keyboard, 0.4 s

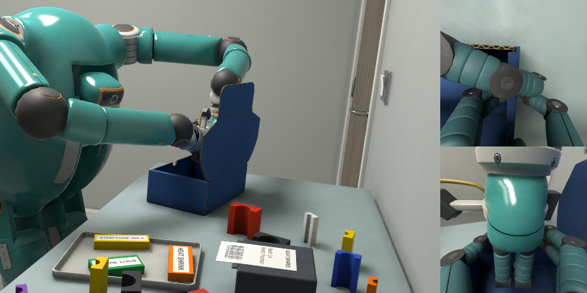R 25 303 1357, 42 36 83, 90 -10 -42, 61, tips 0 -40 145, 12 38 146, -12 38 146. L 22 362 1350, -2 100 -6, 41 6 91, 4, tips 0 11 143, 12 -9 144, -12 -9 143. Base. Camera 393, 2 21 98, 100 -9 0

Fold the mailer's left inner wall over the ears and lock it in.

R> a2 f12 s4 i3 q1 l2 x18 thumb 0 -4 1 index 0 4 1 middle 0 4 1 L> f8 x4 thumb 0 -2 0
